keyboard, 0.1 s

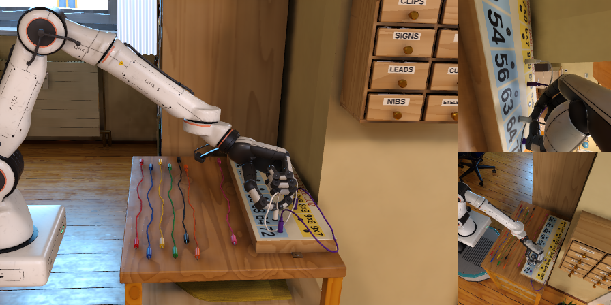R 150 592 1201, 33 70 -64, 90 -1 45, 0, tips 23 54 155, 28 78 157, 9 61 99, -14 57 89, -30 56 80. Base. Camera 1438, 2 35 94, 100 -5 0

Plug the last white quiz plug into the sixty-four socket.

> f1 w1 middle 0 0 -1 ring 0 1 -1
